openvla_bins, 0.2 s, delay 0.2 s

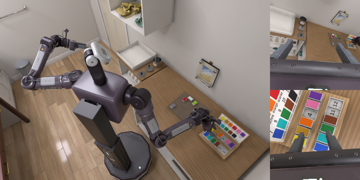R 579 307 1184, 55 72 43, -53 70 -48, 54. L -381 -338 1241, 89 5 46, 40 39 -83, 110. Base. Camera 1260, -11 -62 -78

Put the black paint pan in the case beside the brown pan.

118 98 153 122 98 90 125 128 128 128 128 128 128 255 128 128 128
